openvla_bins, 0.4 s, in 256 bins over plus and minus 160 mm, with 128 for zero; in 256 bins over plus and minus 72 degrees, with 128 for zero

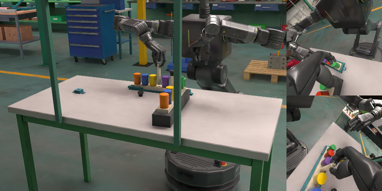R 88 -172 1889, 3 94 34, 88 14 -46, 11, tips 14 32 124, 24 58 125, 6 57 126, -10 43 56, -22 42 51. L 302 -179 1752, 3 94 33, 41 30 -86, 60, tips 15 -9 125, 24 -84 125, 6 -84 125, -10 -40 66, -22 -39 59. Base. Camera 632, -3 -94 -34

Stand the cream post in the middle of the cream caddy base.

130 132 127 128 128 128 0 129 129 127 128 128 128 128 128 128 128 128 128 128 128 128 128 128 128 128 128 128 161 128 128 128 128 128 128 128 128 128 128 128 128 128 128 128 128 128 128
